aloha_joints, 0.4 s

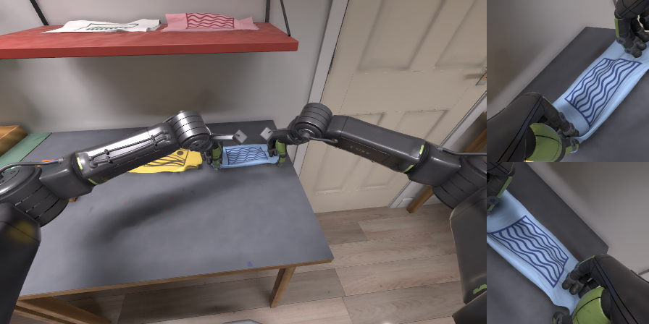R joints 81 45 -78 101 -122 69 -133, 566 -164 19, 2 1 -100, 98 21 3, 33, tips 15 23 124, 21 71 125, 4 71 125, -13 72 121, -28 74 109. L joints 82 24 -79 95 50 -77 60, 561 25 21, 4 -2 -100, -98 21 -4, 0, tips 16 -39 126, 22 -52 126, 2 -51 126, -13 -47 121, -28 -49 109. Torso joints 275. Base. Head -6 42. Camera 106 -10 430, 74 -8 -67, -10 -99 0
[1.425, 0.422, -1.377, 1.665, 0.869, -1.340, 1.039, 0.00, 0.016, -0.039, 0.126, 0.022, -0.052, 0.126, 0.002, -0.051, 0.126, -0.013, -0.047, 0.121, -0.028, -0.049, 0.109, 1.419, 0.777, -1.366, 1.756, -2.135, 1.202, -2.325, 0.35, 0.015, 0.023, 0.124, 0.021, 0.071, 0.125, 0.004, 0.071, 0.125, -0.013, 0.072, 0.121, -0.028, 0.074, 0.109, 0.275, 0.000, 0.000, 0.000, -0.103, 0.733]

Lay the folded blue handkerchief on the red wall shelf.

[1.424, 0.422, -1.378, 1.662, 0.869, -1.339, 1.038, 0.00, 0.019, -0.074, 0.109, 0.019, -0.032, 0.117, 0.004, -0.041, 0.120, -0.013, -0.047, 0.121, -0.028, -0.049, 0.109, 1.407, 0.778, -1.372, 1.754, -2.146, 1.190, -2.322, 0.35, 0.015, 0.022, 0.124, 0.021, 0.071, 0.125, 0.004, 0.071, 0.125, -0.013, 0.071, 0.121, -0.028, 0.073, 0.109, 0.274, 0.000, 0.000, 0.000, -0.103, 0.731]
